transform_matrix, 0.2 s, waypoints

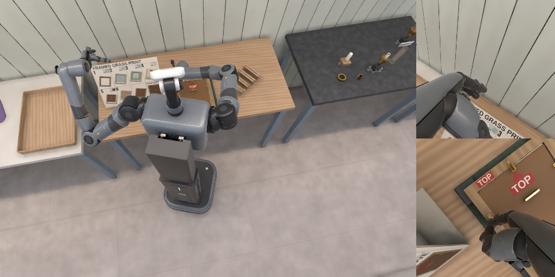R 452 186 95, -46 67 -58, 33 -48 -82, 0, tips 35 77 94, 30 110 121, 6 41 65, -13 37 59. L 352 489 470, 63 -40 -66, -41 -90 14, 96, tips 17 13 122, 29 -106 123, 6 -107 125, -18 -107 121. Base. Camera -449 -226 1529, 38 6 -92, 17 -99 0
right matrix: 0.825 0.327 -0.460 0.452 0.564 -0.476 0.674 0.186 0.001 -0.816 -0.578 0.095; gripper: 0.000; thumb: 0.035 0.077 0.094; index: 0.030 0.110 0.121; middle: 0.006 0.041 0.065; ring: -0.013 0.037 0.059
left matrix: 0.654 -0.415 0.632 0.352 -0.186 -0.899 -0.397 0.489 0.733 0.142 -0.665 0.470; gripper: 0.096; thumb: 0.017 0.013 0.122; index: 0.029 -0.106 0.123; middle: 0.006 -0.107 0.125; ring: -0.018 -0.107 0.121
base: 0.000 0.000 0.000

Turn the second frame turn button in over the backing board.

right matrix: 0.827 0.325 -0.459 0.452 0.562 -0.477 0.675 0.181 0.001 -0.816 -0.578 0.083; index: 0.029 0.110 0.120; middle: 0.006 0.040 0.065; ring: -0.012 0.037 0.060
left matrix: 0.654 -0.415 0.633 0.352 -0.186 -0.899 -0.397 0.489 0.733 0.142 -0.665 0.470
